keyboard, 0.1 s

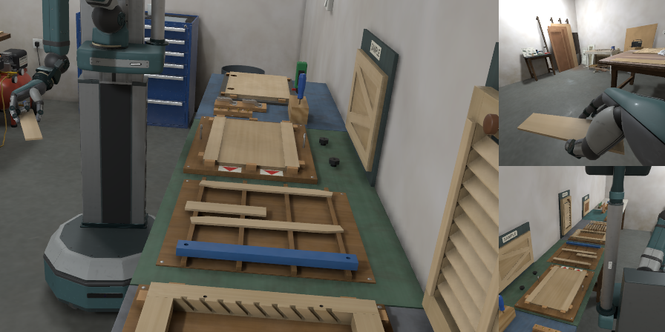R -620 537 1584, 32 69 -65, -90 0 -44, 26, tips 15 19 124, 15 74 125, 6 45 63. Base. Camera 643, 3 37 93, 100 -8 0

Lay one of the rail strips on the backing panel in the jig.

> x15 B -23 0 -0.1
